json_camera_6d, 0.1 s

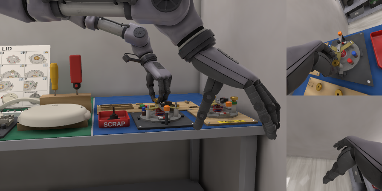R 154 52 509, 2 99 17, 95 4 -30, 96, tips 15 -12 123, 26 105 124, 5 106 125, -16 106 122, -40 102 103. L 51 12 1081, 2 98 18, -65 -13 75, 19, tips 14 -30 124, 22 -65 126, 5 -62 125, -12 -43 56, -28 -40 51. Base. Camera 253, -1 -99 -17
{"right": {"position": [0.154, 0.052, 0.509], "rotation": [0.301, -0.166, 0.939, 0.953, 0.037, -0.299], "gripper": 0.096, "thumb": [0.015, -0.012, 0.123], "index": [0.026, 0.105, 0.124], "middle": [0.005, 0.106, 0.125], "ring": [-0.016, 0.106, 0.122], "little": [-0.040, 0.102, 0.103]}, "left": {"position": [0.051, 0.012, 1.081], "rotation": [-0.756, 0.131, -0.642, -0.655, -0.126, 0.745], "gripper": 0.019, "thumb": [0.014, -0.030, 0.124], "index": [0.022, -0.065, 0.126], "middle": [0.005, -0.062, 0.125], "ring": [-0.012, -0.043, 0.056], "little": [-0.028, -0.040, 0.051]}, "base": [0.000, 0.000, 0.000]}

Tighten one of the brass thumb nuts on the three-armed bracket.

{"right": {"position": [0.153, 0.052, 0.508], "rotation": [0.301, -0.166, 0.939, 0.953, 0.038, -0.299], "gripper": 0.096, "thumb": [0.015, -0.012, 0.123], "index": [0.026, 0.105, 0.124], "middle": [0.005, 0.106, 0.125], "ring": [-0.016, 0.106, 0.122], "little": [-0.040, 0.102, 0.103]}, "left": {"position": [0.049, 0.013, 1.080], "rotation": [-0.961, 0.061, -0.268, -0.275, -0.164, 0.948], "gripper": 0.004, "thumb": [0.016, -0.041, 0.121], "index": [0.021, -0.057, 0.123], "middle": [0.005, -0.056, 0.123], "ring": [-0.012, -0.042, 0.056], "little": [-0.027, -0.040, 0.051]}, "base": [0.000, 0.000, 0.000]}
